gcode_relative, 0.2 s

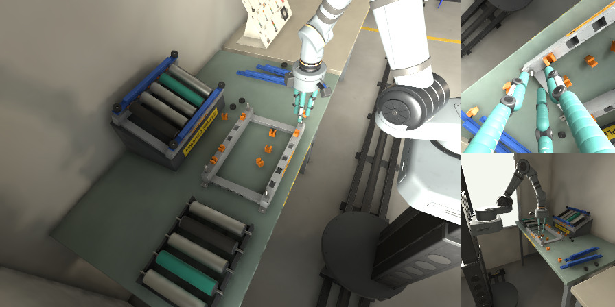R 468 -81 128, 0 0 -100, -12 99 0, 34. Base. Camera 329 596 799, 35 -49 -80, -88 -47 -10

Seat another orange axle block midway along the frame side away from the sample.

G91 G1 X3.5 Y-39.8 Z-11.6 A-0.1 B-0.3 C3.5 S33.6
